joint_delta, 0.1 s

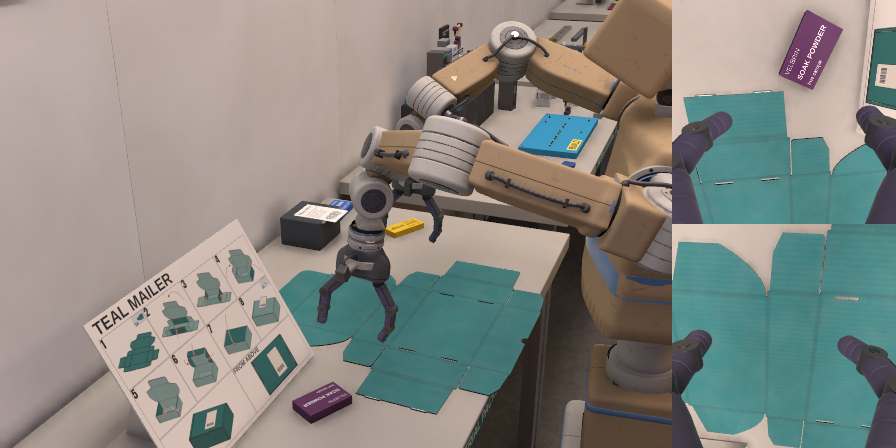R joints 115 10 -127 80 -66 22 -15, 479 -213 950, 8 -10 -99, -99 13 -9, 97, tips 0 -64 147, 0 49 147. L joints 112 10 -120 79 -71 18 -31, 478 193 951, 10 9 -99, 99 -14 8, 95, tips 0 64 146, 0 -48 147. Torso joints 503. Base. Camera 123 1331 1662, 29 -87 -40, -95 -31 -3

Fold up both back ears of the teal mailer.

R478476499462507492424496t500500500i500496500 L479501492463500489539496t500500500i500505500 T499
